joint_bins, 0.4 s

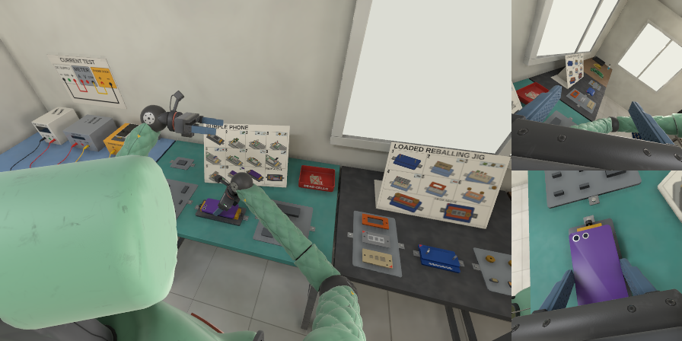R joints 39 9 -56 95 -125 79 -29, 683 235 48, -2 56 -83, 100 3 0, 74. L joints 33 41 -10 121 -72 62 -12, 687 188 466, 21 -97 -12, -91 -24 32, 110. Torso joints 741. Base. Camera 50 -183 916, 70 26 -67, 32 -95 -4

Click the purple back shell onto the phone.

129 128 128 130 129 130 130 149 128 128 128 128 128 128 128 255 128 128 128 128
